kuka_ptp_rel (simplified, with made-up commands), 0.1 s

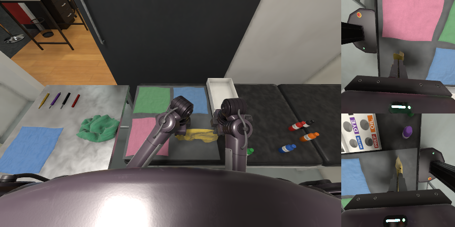R joints -10 -6 4 126 -12 -115 -84, 371 -221 179, 0 0 -100, -100 0 0, 3. L joints 4 -7 -39 107 -6 -114 -45, 370 -38 179, 0 0 -100, 100 0 0, 2. Torso joints 750. Base. Camera 122 0 748, 52 1 -85, 1 -100 0

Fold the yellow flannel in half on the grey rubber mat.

R: GRIP(5.4)
L: GRIP(0.0)
